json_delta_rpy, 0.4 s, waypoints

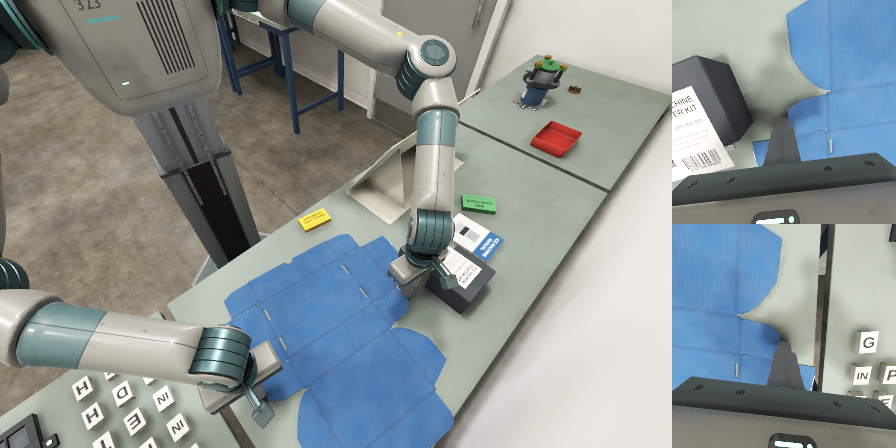R 666 -113 21, 0 -1 -100, 0 -100 1, 0. L 665 294 22, 0 1 -100, 0 -100 -1, 0. Base. Camera 856 -40 723, -53 34 -78, 55 84 -1

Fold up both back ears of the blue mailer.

{"right": {"position": {"x": 0.1, "y": -4.4, "z": 11.7}, "rotation": {"roll": 0.6, "pitch": 0.0, "yaw": 0.1}}, "left": {"position": {"x": -0.2, "y": 4.3, "z": 11.7}, "rotation": {"roll": -0.6, "pitch": 0.0, "yaw": -0.1}}, "base": {"forward": -0.2, "left": -0.1, "turn_left": 0.0}}
